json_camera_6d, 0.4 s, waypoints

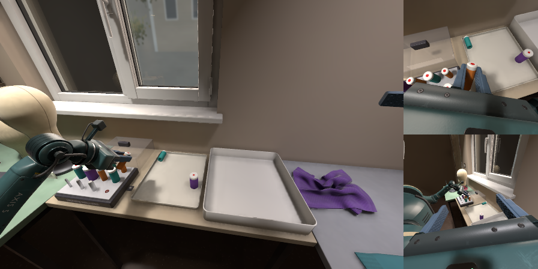R 251 -17 155, -87 -18 46, 48 -57 66, 110. L -285 83 501, 29 24 93, 82 43 -37, 21. Base. Camera 492, 0 -87 -50
{"right": {"position": [0.251, -0.017, 0.155], "rotation": [-0.143, -0.797, -0.587, 0.477, -0.575, 0.665], "gripper": 0.110}, "left": {"position": [-0.285, 0.083, 0.501], "rotation": [0.488, -0.870, 0.073, 0.824, 0.431, -0.367], "gripper": 0.021}, "base": [0.000, 0.000, 0.000]}

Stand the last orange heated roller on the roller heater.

{"right": {"position": [0.251, -0.017, 0.155], "rotation": [-0.143, -0.797, -0.586, 0.478, -0.575, 0.665], "gripper": 0.110}, "left": {"position": [-0.413, 0.103, 0.464], "rotation": [0.228, -0.948, -0.222, 0.939, 0.274, -0.205], "gripper": 0.000}, "base": [0.000, 0.000, 0.000]}
